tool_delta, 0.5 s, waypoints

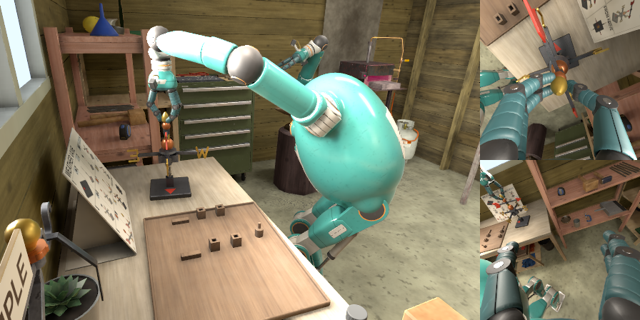R 196 164 1566, -82 50 -29, -21 21 95, 126, tips 0 -75 146, 12 74 147, -12 74 147. L -234 263 1003, 0 100 0, -98 0 21, 15, tips 0 17 145, 12 -15 147, -12 -16 146. Base. Camera 525, 1 37 93, 100 -2 0

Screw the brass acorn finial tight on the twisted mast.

R500499500500500500500 L500500500500500496485t500479491i500518492m500516494 B500500500
